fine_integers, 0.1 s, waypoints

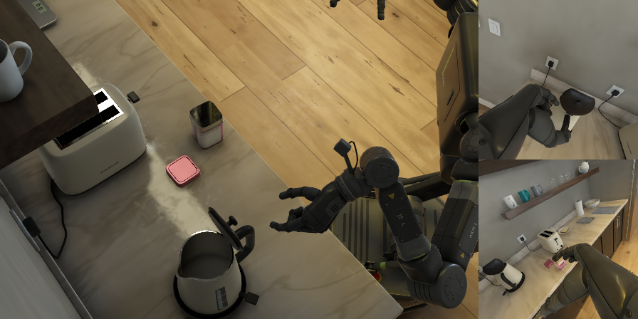R 338 -58 417, 24 81 -54, 96 -28 0, 96, tips 15 -12 123, 21 106 124, 4 106 125, -13 107 122, -28 104 102. L 472 447 319, 80 -17 -58, -19 -98 3, 35, tips 15 -13 124, 16 -82 125, 6 -43 75, -10 -40 66, -21 -39 60. Camera 500 1007 1447, 6 -51 -86, -99 -12 1
33806,-5842,41744,-18755,-14008,-10240,9600,1492,-1201,12307,2112,10563,12425,394,10631,12533,-1256,10666,12164,-2816,10434,10224,47219,44673,31938,26832,-2378,13784,3478,1523,-1271,12434,1556,-8151,12506,599,-4346,7453,-969,-4031,6567,-2132,-3894,5972

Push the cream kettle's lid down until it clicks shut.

33823,-5839,41751,-18743,-14002,-10245,9600,1492,-1200,12307,2112,10562,12425,393,10631,12533,-1256,10666,12164,-2816,10434,10224,49009,44725,31196,27607,-1409,13349,3498,1532,-1225,12439,1559,-8170,12507,596,-4343,7398,-979,-4049,6623,-2099,-3972,5981
